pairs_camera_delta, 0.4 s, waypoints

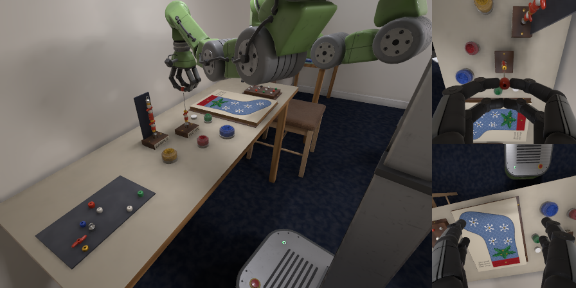R 174 -287 947, 2 83 55, -67 42 -61, 126, tips 18 -74 147, 18 74 147, -18 74 147, -18 -74 147. L -117 -212 887, 2 83 56, -84 -28 46, 11, tips 18 14 131, 18 -13 130, -18 -6 130, -18 6 130. Base. Camera 495, -2 -83 -55

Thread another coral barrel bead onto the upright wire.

R: position x=+0 y=+0 z=+0 | L: position x=+1 y=+6 z=+3 grip=-11 thumb thumb_x=+0 thumb_y=-4 thumb_z=-2 index index_x=+0 index_y=+6 index_z=-3 middle middle_x=+0 middle_y=+5 middle_z=-3 ring ring_x=+0 ring_y=-5 ring_z=-3
